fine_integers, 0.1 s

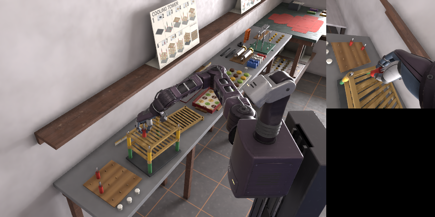R 429 -332 235, 1 0 -100, 99 -11 1, 11, tips 13 27 104, 20 51 105, 6 51 105, -8 35 47, -18 35 43. Base. Camera 374 610 1090, -2 -79 -61, -100 2 1
42943,-33229,23525,23327,20924,83,1136,1282,2735,10430,2033,5128,10481,554,5135,10547,-809,3515,4737,-1831,3489,4290,0,0,0

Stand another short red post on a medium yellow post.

37244,-36446,24516,23046,21295,32,0,1369,3832,10115,1942,4710,10333,520,4573,10316,-814,3529,4720,-1796,3455,4317,0,1,0
